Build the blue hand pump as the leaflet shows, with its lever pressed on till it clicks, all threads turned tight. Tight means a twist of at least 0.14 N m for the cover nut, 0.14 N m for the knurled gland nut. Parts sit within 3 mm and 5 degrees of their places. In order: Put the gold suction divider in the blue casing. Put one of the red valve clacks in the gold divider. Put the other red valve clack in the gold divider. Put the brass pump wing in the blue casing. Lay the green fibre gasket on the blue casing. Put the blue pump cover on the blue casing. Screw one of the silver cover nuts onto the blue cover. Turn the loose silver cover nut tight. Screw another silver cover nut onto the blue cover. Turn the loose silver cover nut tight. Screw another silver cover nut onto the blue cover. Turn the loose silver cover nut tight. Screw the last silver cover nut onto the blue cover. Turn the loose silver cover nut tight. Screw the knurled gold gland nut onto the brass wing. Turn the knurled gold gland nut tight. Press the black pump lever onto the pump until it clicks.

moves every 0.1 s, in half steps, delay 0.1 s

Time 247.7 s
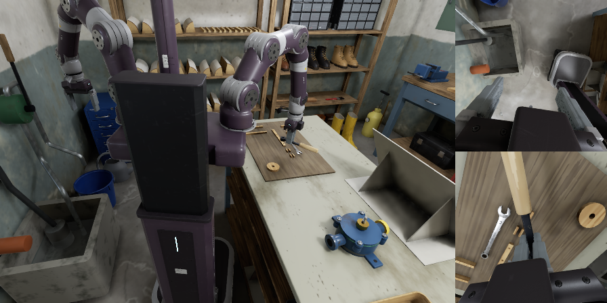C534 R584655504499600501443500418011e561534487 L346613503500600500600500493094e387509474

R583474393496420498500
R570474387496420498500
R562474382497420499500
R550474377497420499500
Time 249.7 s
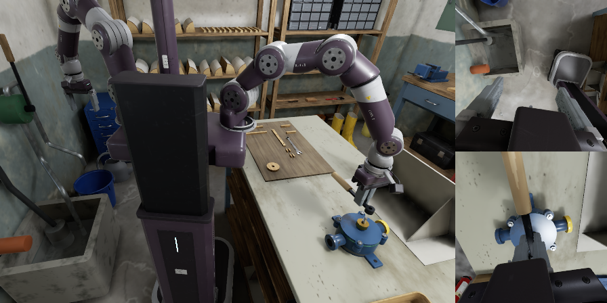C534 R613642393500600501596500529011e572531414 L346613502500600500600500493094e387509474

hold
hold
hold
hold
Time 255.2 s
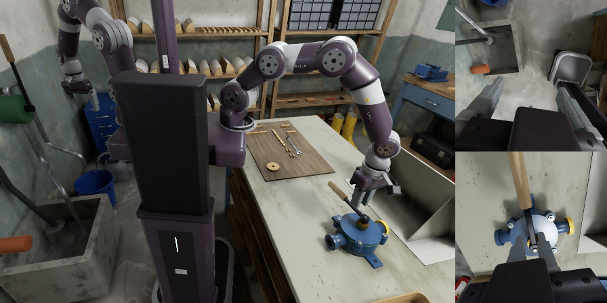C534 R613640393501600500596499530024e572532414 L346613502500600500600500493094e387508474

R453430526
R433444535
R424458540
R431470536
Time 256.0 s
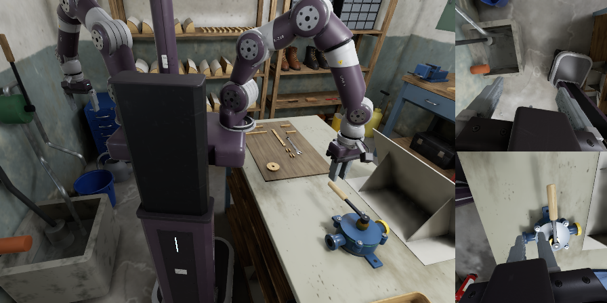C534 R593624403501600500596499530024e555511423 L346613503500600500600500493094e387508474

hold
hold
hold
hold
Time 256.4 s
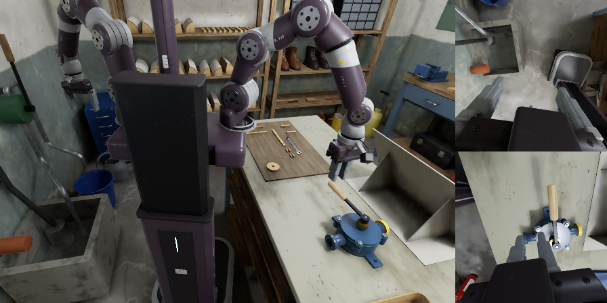C534 R593624403500600500596500530024e555511423 L346613502500600500600500493094e387508474

hold
hold
hold
hold
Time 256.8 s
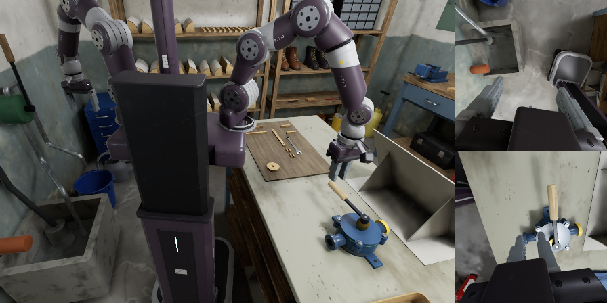C534 R593624403500600500596500530024e555511422 L346613502500600500600500493094e387509474

hold
hold
hold
hold
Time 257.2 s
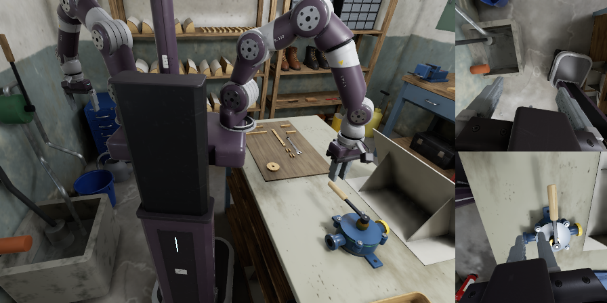C534 R593624403500600500596500530024e555511422 L346613502500600500600500493094e387509474

done
